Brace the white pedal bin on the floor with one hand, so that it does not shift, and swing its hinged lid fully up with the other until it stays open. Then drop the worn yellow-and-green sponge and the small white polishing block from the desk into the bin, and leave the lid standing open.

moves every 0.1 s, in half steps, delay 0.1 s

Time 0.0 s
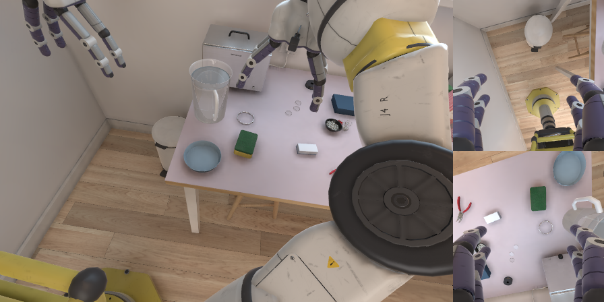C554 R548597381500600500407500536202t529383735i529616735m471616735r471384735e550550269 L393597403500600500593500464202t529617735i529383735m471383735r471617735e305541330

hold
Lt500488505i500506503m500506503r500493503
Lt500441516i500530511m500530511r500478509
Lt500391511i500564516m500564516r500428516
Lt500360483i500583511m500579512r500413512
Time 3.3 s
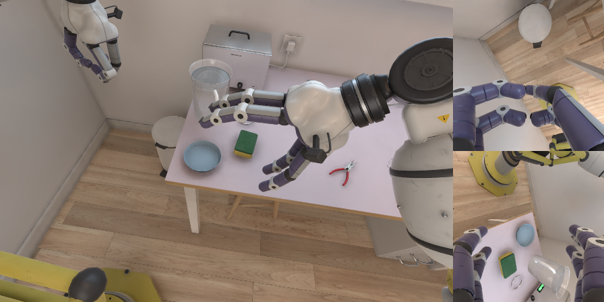C554 R514602319428569511437429531202t529386735i529614735m471614735r471386735e601606212 L402620406488599499580509441000t500500735i529482673m471482673r471518673e316553340

R441546424494494543500 L517540503501514504500
R437550429494494543500 L513542505501514504500e515510507
R436556435493496542500 L515542504501514504500e515508504
R434560439493496539500 L514542502501514504500
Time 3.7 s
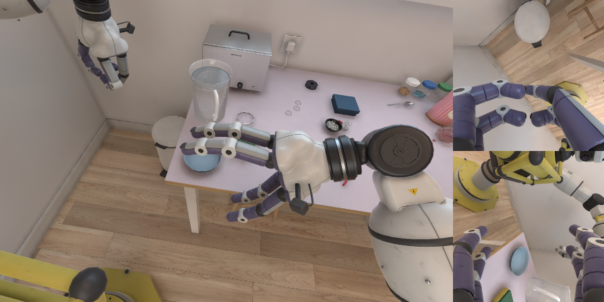C554 R500612303411546508459415532202t529386735i529614735m471614735r471386735e603626195 L405629407484599501573512433000t500500735i529482673m471482673r471518673e320556342

R434566449492498537500 L512542504502514503500
R433572454491498536500 L512542504501514502500
R431576458490498534500 L511540502501514502500
R431580465489500533500 L511544505501514502500e507510507
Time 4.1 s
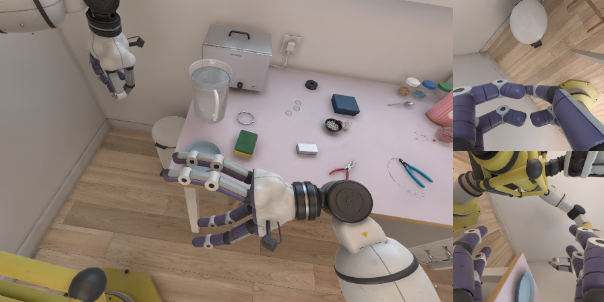C554 R484626293403522504481409537202t529386735i529614735m471614735r471386735e602640181 L408638408482598503565514425000t500500735i529482673m471482673r471518673e322559345

R433582474489500530500 L511544505501514502500
R432586480488502528500e491526477 L511542502501514502500
R433586489487502526500e498518494 L510542503503514500500
R433590491489504525500e502502513 L510542500503514500500
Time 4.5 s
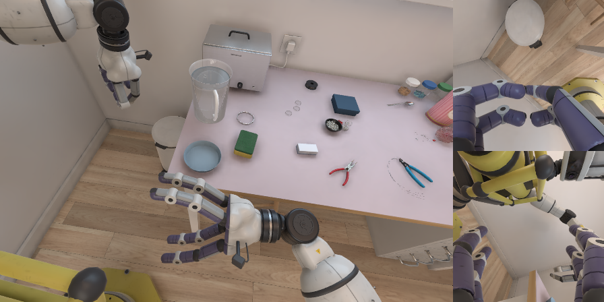C554 R469642288400499504502410543202t529386735i529614735m471614735r471386735e600645177 L410647409481598506556516419000t500500735i529482673m471482673r471518673e324562346

R436592499488504521500 L508546501503514500500
R435594505487506519500 L507544503503514500500
R439588511484506516500 L507540503503514500500
R444584515486506512500 L507538503503514498500
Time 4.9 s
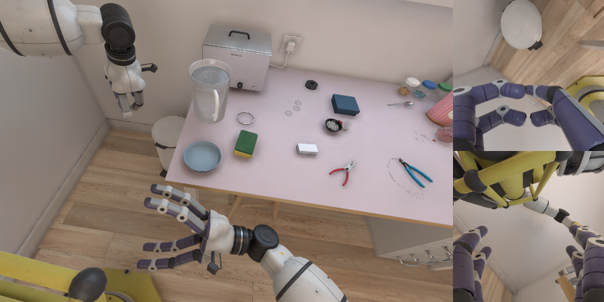C554 R456660289402480508521416550202t529386735i529614735m471614735r471386735e603639192 L412657410480597510547519414000t500500735i529482673m471482673r471518673e324565348

R448582517488504511500 L506538501503512498500e491504504
R452578519487504509500 L501536502502512499500
R457574523489506508500e496508616 L504534499502512499500
R459570525489508508500e488520611 L504532502503510498500
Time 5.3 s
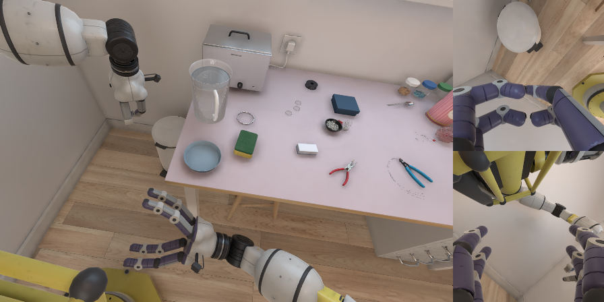C554 R446676294406469514533423555202t529386735i529614735m471614735r471386735e604638221 L413665410481597513539520410000t500500735i529482673m471482673r471518673e323567350

R460568526489508508500e483538600 L504532502503510498500
R458570530487508506500e477552592 L503534500502510499500
R458574535486510508500e473564586 L501538502502512499500
R459578539485512510500 L502536503503514498500
